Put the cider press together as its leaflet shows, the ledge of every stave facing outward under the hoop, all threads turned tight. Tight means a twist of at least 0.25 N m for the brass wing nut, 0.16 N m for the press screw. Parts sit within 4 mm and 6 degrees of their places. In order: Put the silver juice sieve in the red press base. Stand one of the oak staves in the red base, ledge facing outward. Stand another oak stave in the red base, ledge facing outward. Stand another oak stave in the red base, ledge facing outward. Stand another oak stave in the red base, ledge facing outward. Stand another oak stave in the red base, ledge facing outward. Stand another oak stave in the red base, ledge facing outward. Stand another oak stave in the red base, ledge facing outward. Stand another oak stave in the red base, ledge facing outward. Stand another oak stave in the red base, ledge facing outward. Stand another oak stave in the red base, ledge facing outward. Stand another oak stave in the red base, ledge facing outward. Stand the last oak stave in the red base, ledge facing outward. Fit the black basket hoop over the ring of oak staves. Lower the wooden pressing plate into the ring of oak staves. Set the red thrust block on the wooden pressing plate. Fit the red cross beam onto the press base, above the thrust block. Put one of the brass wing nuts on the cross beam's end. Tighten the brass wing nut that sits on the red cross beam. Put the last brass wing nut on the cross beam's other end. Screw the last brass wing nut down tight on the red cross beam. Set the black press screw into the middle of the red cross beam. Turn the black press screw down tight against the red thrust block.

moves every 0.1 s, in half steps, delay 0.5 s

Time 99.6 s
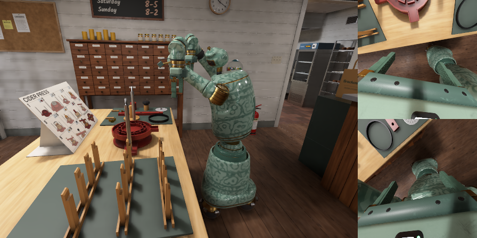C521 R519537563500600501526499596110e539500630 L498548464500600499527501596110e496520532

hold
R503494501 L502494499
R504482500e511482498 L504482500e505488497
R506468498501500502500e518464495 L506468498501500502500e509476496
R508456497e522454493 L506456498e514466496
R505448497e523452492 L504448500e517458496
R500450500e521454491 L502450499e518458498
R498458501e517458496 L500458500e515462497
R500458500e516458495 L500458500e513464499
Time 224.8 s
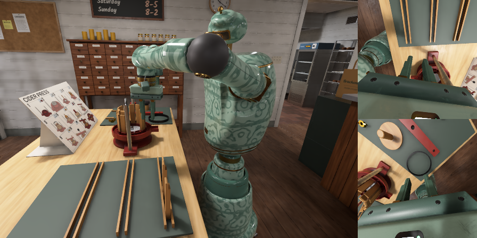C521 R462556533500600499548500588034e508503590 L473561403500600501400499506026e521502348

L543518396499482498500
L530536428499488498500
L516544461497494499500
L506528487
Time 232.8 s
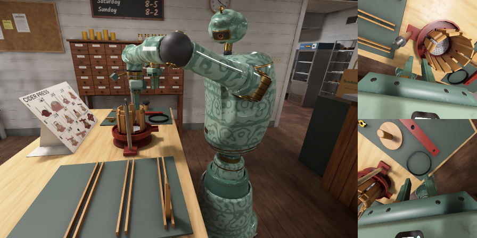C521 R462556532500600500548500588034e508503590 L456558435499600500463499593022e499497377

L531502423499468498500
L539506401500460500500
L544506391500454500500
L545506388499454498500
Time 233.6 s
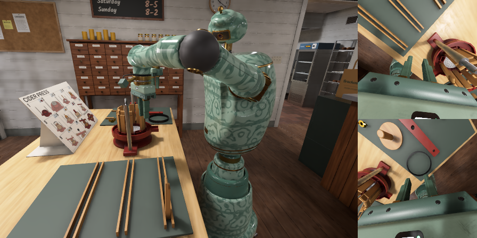C521 R462556533500600500548500588034e508503590 L468560408499600501429499570026e516499353

L542506388497454499500
L543506389499454498500
L544508386499452498500
L544510386497452499500
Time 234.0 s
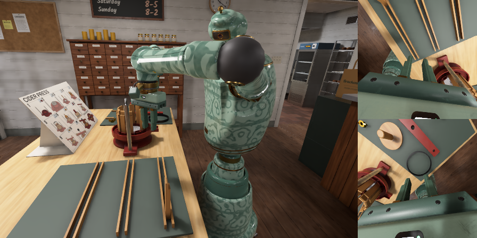C521 R462556533500600499548500588034e508503590 L479562380500600501407499536026e535504338

L539514394497456499500
L528530425499470498500
L515542460499484498500
L506530484
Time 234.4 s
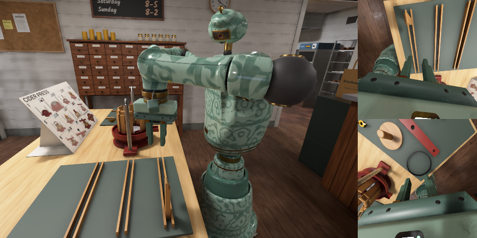C521 R462556533500600500548500588034e508503590 L487563358500600502400500506026e555513331

L502508496497498499500
hold
L500498500
L500504500
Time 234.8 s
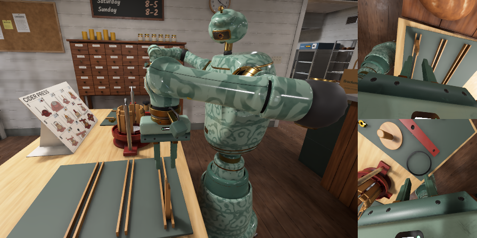C521 R462556533500600500548500588034e508503590 L493570342500600502402500482026e564521329

L500520500
L500536500
L500540500
L500536500
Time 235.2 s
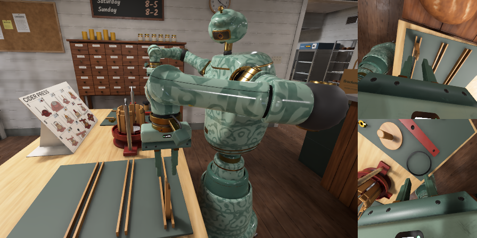C521 R462556533500600500548500588034e508503590 L493571341500600500402500481026e565521329

L500522500
hold
hold
L503498501500500500474
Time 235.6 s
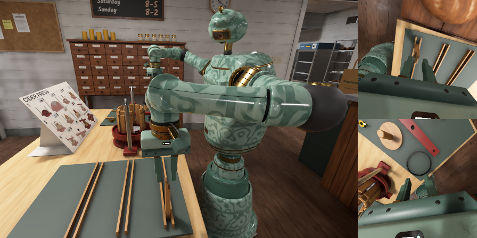C521 R462556533500600500548500588034e508503590 L493578341500600500402500481026e564522329

hold
hold
hold
hold
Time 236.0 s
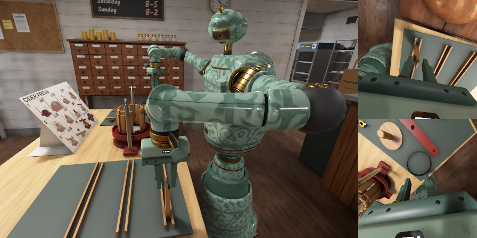C521 R462556533500600500548500588034e508503590 L493580341500600500402500481026e564522329

hold
L500468500
L498436504
L492420524500508500500
L482420550500518500500
L470438576500528500500
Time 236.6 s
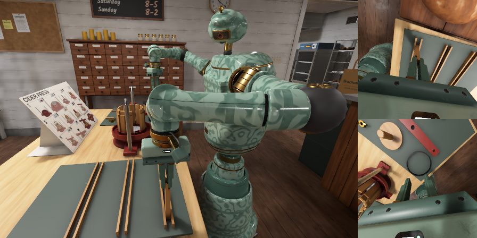C521 R462556533500600500548500588034e508503590 L493580341500600500402500481006e565523329

L461458599500534500500
L459480610500536500500
L458494612501536502500e422456526
L456498614503536501500e415462533
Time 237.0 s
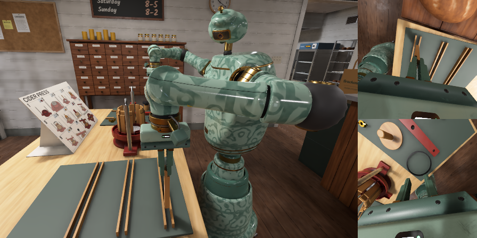C521 R462556533500600500548500588034e508503590 L492567345500600500401500486006e561518330

L456498614503534501500e412470540
L458500615503534501500
L458502615501536502500
L455500615501536502500
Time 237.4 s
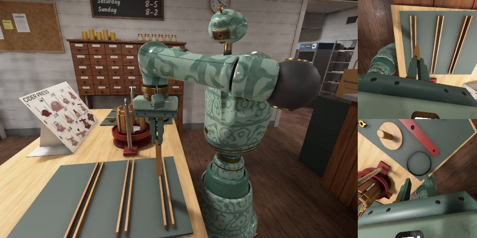C521 R462556533500600500548500588034e508503590 L483559366500600499401500511006e545508334

L455500615503536501500
L455500615504536502500
L456502614502534503500
L456502614501534502500
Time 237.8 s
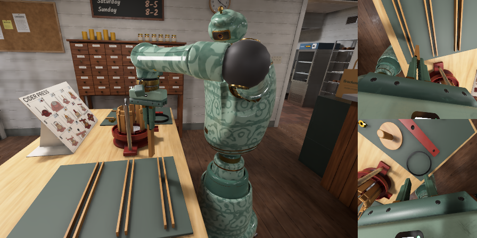C521 R462556533500600500548500588034e508503590 L474559392500600499407501537006e525502345

L456502609501532502500
L457504589501524502500
L461508568501514502500
L464510552
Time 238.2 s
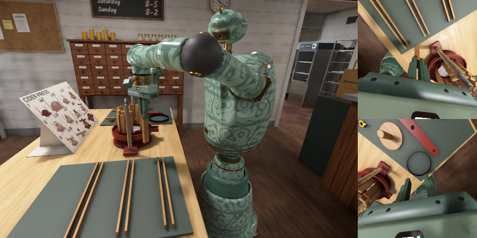C521 R462556533500600500548500588034e508503590 L464559417500600500421500561006e507500362

L468510539
L481508522
L493502507501500502500
hold
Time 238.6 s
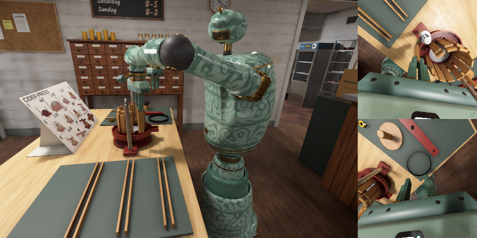C521 R462556533500600500548500588034e508503590 L455560438500600500435500576006e496500381

hold
L502500499
hold
L502502499
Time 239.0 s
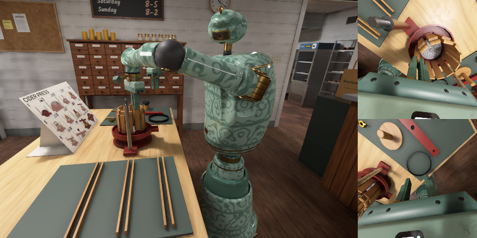C521 R462556533500600500548500588034e508503590 L450562446500600500436500577006e494502388

L502504499
L503506501
L503508501
L503508501
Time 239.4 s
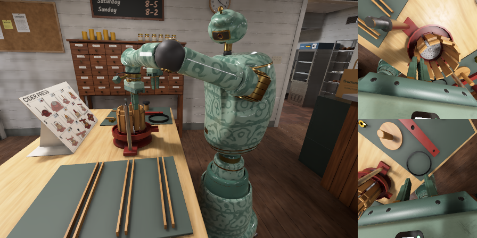C521 R462556533500600500548500588034e508503590 L450562446499600500436499577006e494502388

L502508499
L502510499
L500510500
L500510500
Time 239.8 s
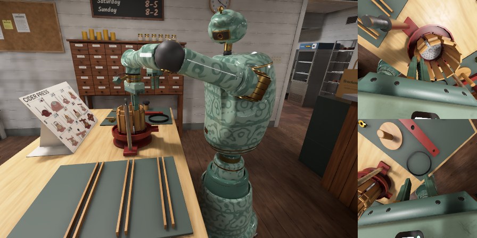C521 R462556533500600500548500588034e508503590 L450563446499600500436499577006e494502387

L500510500
L502510499
L502510499
L500508500
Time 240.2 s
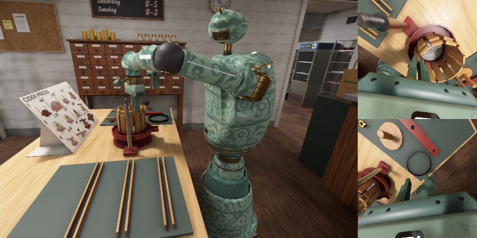C521 R462556533500600500548500588034e508503590 L450565446500600501436499577006e493504387

hold
hold
hold
L500500500
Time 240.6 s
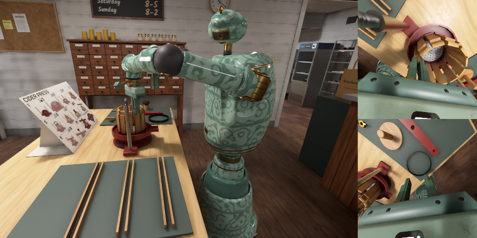C521 R462556533500600500548500588034e508503590 L450568446499600500436499577006e493505387

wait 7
L500500500500500500516
hold
hold
hold
R504506502 L502490499
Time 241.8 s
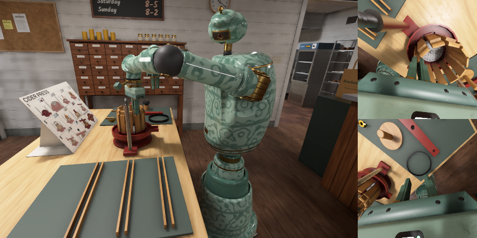C521 R462556533500600500548500588034e508503590 L450568446500600500436500577006e493505387

R514534515 L503466498501500502500
R526566526500500500492 L510446489
R535590537 L529448460
R540604543 L548462426
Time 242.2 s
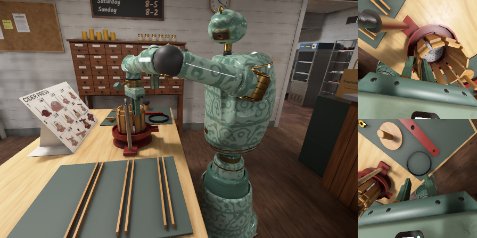C521 R462556533500600500548500588034e508503590 L450568446500600500436500577022e493505387

R541608542 L559480407
R539604539 L562492401499500498500
R531588530 L564496400
R519568519503500501500 L566496398
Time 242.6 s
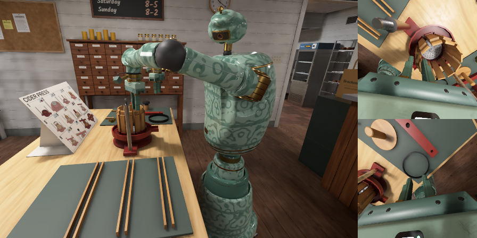C521 R467569538500600499548500588026e513511595 L453559442499600501436499577022e496500382

R507534507 L566496398
R501508502 L563496402
L554498420
L538498445
